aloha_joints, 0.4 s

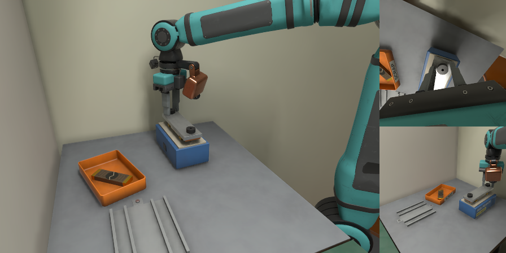R joints 14 -5 107 0 77 -168, 591 -136 115, 1 0 -100, -45 -89 0, 35. Camera 436 609 402, 12 -90 -42, -99 -13 0
[0.251, -0.079, 1.870, 0.001, 1.342, -2.928, 0.32]

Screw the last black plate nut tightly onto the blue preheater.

[0.252, -0.078, 1.870, 0.002, 1.344, -2.882, 0.18]
